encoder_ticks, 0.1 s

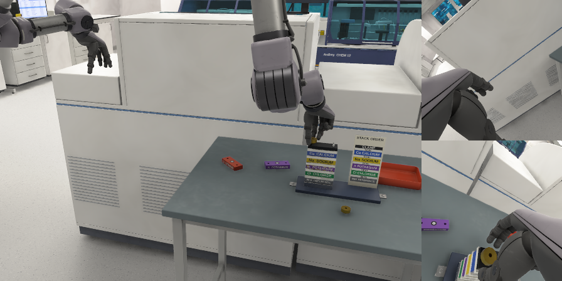R joints -18 12 97 -6 -46 31, 372 -372 178, 0 1 -100, 94 -35 -1, 42, tips 14 18 125, 23 75 125, 5 75 125, -11 40 66, -27 37 59. L joints -21 44 126 25 -62 28, 397 395 359, 0 0 -100, -100 0 0, 96, tips 15 12 123, 26 -105 124, 5 -106 125, -16 -106 122, -40 -102 103. Torso joints 788. Base. Camera -784 -376 628, 89 26 -38, 28 -96 -1
1847,2181,3155,1976,1523,2396,42,14,18,125,23,75,125,5,75,125,-11,40,66,-27,37,59,1807,2553,3478,2329,1344,2362,96,15,12,123,26,-105,124,5,-106,125,-16,-106,122,-40,-102,103,788,0,0,2048

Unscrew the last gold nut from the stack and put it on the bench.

1896,2095,3096,1720,1389,2762,42,15,19,125,23,75,125,5,75,125,-11,40,66,-27,37,59,1808,2552,3478,2329,1343,2361,96,15,12,123,26,-105,124,5,-106,125,-16,-106,122,-40,-102,103,788,0,0,2048
